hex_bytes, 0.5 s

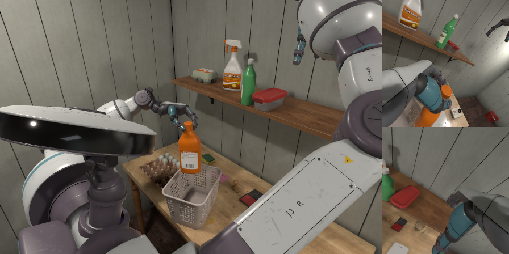R 377 149 783, 0 100 0, 79 0 62, 119, tips 21 -14 152, 30 130 154, 6 130 155. L -24 464 939, 45 45 -77, -86 0 -51, 31, tips 20 -32 153, 29 -82 154, 5 -83 155. Camera 1781, -1 45 89, 100 3 0

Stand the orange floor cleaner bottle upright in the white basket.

8008008008008008000008008008008008008008008008005148479957B17F7824DE1800800800800800800800800800
